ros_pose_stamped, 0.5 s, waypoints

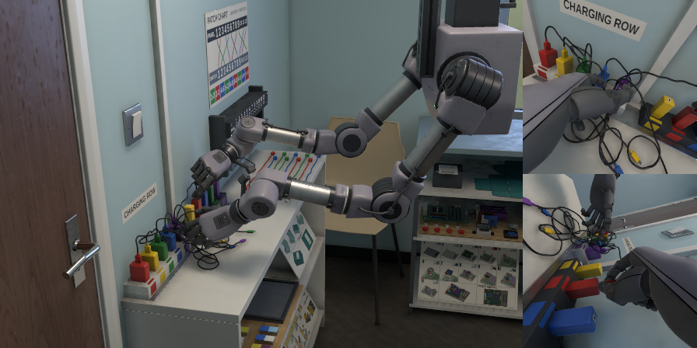R 733 -76 113, 69 17 -70, 9 94 32, 0, tips 28 53 120, 22 67 126, 5 34 75, -11 33 67, -26 33 61. L 671 111 75, 27 -70 -66, -90 -43 9, 29, tips 65 -66 100, 28 -124 113, 5 -96 127, -13 -67 116, -28 -47 91. Base. Camera 426 1647 785, 6 -94 -34, -100 -6 -3
right_pose: {position: {x: 0.7329, y: -0.0761, z: 0.1129}, orientation: {x: 0.102, y: 0.916, z: 0.133, w: 0.364}}
right_gripper: {position: 0.0000}
right_thumb: {thumb_x: 0.0281, thumb_y: 0.0528, thumb_z: 0.1198}
right_index: {index_x: 0.0222, index_y: 0.0669, index_z: 0.1256}
right_middle: {middle_x: 0.0050, middle_y: 0.0339, middle_z: 0.0752}
right_ring: {ring_x: -0.0106, ring_y: 0.0330, ring_z: 0.0670}
right_little: {little_x: -0.0260, little_y: 0.0325, little_z: 0.0606}
left_pose: {position: {x: 0.6711, y: 0.1110, z: 0.0749}, orientation: {x: 0.781, y: -0.470, z: 0.323, w: 0.253}}
left_gripper: {position: 0.0290}
left_thumb: {thumb_x: 0.0647, thumb_y: -0.0664, thumb_z: 0.1002}
left_index: {index_x: 0.0281, index_y: -0.1244, index_z: 0.1126}
left_middle: {middle_x: 0.0050, middle_y: -0.0963, middle_z: 0.1267}
left_ring: {ring_x: -0.0127, ring_y: -0.0672, ring_z: 0.1156}
left_little: {little_x: -0.0284, little_y: -0.0468, little_z: 0.0910}
base: {forward: 0.0000, left: 0.0000, turn_left: 0.000}

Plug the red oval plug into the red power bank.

right_pose: {position: {x: 0.7327, y: -0.0750, z: 0.1114}, orientation: {x: 0.103, y: 0.916, z: 0.133, w: 0.363}}
right_thumb: {thumb_x: 0.0188, thumb_y: 0.0729, thumb_z: 0.1079}
right_index: {index_x: 0.0198, index_y: 0.0409, index_z: 0.1153}
right_middle: {middle_x: 0.0050, middle_y: 0.0343, middle_z: 0.0758}
right_ring: {ring_x: -0.0103, ring_y: 0.0330, ring_z: 0.0669}
right_little: {little_x: -0.0261, little_y: 0.0328, little_z: 0.0601}
left_pose: {position: {x: 0.6708, y: 0.1116, z: 0.0747}, orientation: {x: 0.781, y: -0.470, z: 0.323, w: 0.252}}
left_gripper: {position: 0.0073}
left_thumb: {thumb_x: 0.0554, thumb_y: -0.0885, thumb_z: 0.0847}
left_index: {index_x: 0.0252, index_y: -0.0992, index_z: 0.1266}
left_middle: {middle_x: 0.0050, middle_y: -0.1083, middle_z: 0.1258}
left_ring: {ring_x: -0.0174, ring_y: -0.1194, ring_z: 0.1156}
left_little: {little_x: -0.0422, little_y: -0.1113, little_z: 0.0945}
base: {forward: -0.0001, left: -0.0001, turn_left: 0.000}
